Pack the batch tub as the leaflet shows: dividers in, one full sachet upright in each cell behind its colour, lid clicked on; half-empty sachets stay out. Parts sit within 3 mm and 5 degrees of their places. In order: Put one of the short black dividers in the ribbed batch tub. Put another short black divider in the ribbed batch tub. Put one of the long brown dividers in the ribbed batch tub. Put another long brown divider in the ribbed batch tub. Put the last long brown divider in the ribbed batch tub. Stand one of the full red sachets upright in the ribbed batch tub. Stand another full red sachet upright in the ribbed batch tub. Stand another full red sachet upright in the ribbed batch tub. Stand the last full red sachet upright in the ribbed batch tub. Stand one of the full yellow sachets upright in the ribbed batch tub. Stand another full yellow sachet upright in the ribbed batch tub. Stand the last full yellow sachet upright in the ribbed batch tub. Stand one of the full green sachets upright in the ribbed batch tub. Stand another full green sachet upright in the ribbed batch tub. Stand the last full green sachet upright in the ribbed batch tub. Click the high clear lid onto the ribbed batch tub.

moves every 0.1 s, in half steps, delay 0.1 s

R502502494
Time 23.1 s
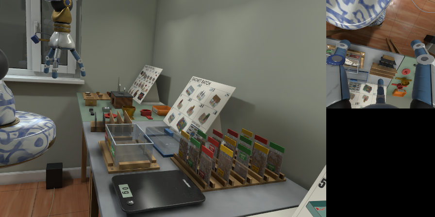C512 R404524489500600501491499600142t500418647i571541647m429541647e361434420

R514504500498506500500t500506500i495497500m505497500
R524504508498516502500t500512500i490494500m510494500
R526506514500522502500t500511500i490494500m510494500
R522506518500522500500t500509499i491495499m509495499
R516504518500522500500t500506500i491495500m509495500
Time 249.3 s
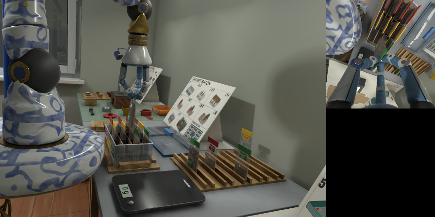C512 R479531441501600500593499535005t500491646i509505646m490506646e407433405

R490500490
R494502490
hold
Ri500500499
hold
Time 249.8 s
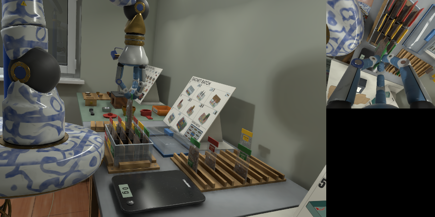C512 R478531440501600500593500536004t500491646i509505646m491506646e407433405

Ri501500500
Rm499500501
R496502492
R494508492
R494518494
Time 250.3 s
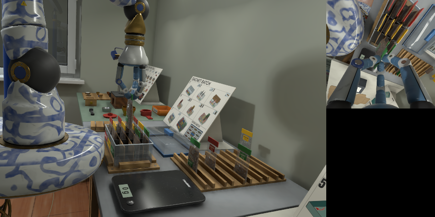C512 R478531440501600500593500535005t500491646i510506646m490506647e407433405

R494528494
R494536494
R494538494
R494538494
R494538492
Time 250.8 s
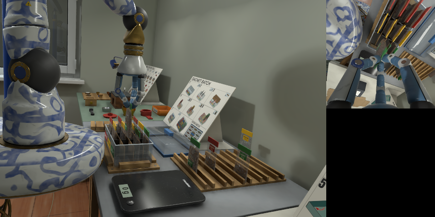C512 R477540441500600499593500536005t500491646i510506646m490506647e415432404

R494534492
R494518492
hold
hold
R494498492500500502500
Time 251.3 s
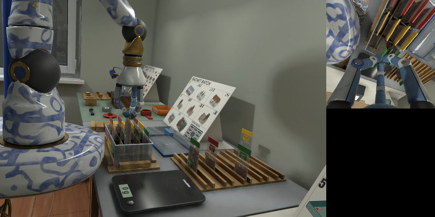C512 R477546441501600499593500536005t500491646i510506646m490506647e419432404

hold
hold
hold
R496486490
R496474490
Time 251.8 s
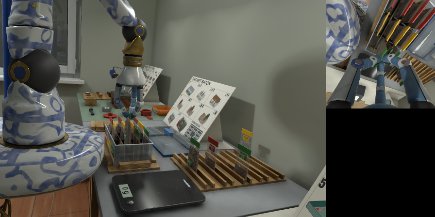C512 R477546441500600499594500535005t500491646i510506646m490506647e418432404

R494470490
R494474492
R496484492
hold
hold
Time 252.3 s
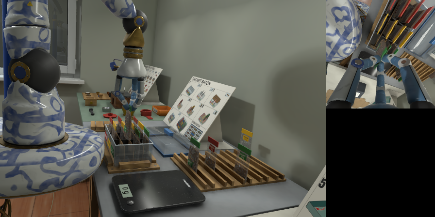C512 R477540441500600500594500535005t500491646i510506646m490506647e413433404

hold
hold
hold
hold
hold
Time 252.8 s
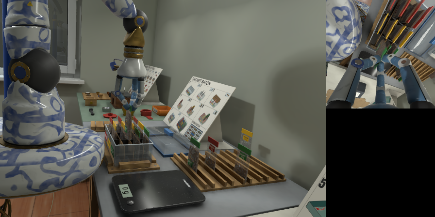C512 R477540441500600499594500535005t500491646i510506646m490506647e414433404

hold
hold
hold
hold
R494500492
